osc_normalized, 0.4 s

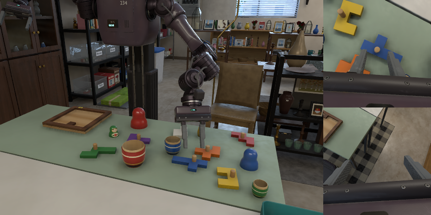R 301 -510 391, 64 22 -73, 54 -81 23, 110. L 566 508 61, 45 22 -86, 43 -91 0, 42. Base. Camera 1236 663 446, -87 -34 -36, -37 93 0

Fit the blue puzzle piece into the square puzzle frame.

[0.003, 0.000, -0.001, 0.000, 0.000, 0.000, -1.00, 0.076, 0.037, -0.166, 0.000, 0.004, 0.001, 0.24, 0.000, 0.000, 0.000]
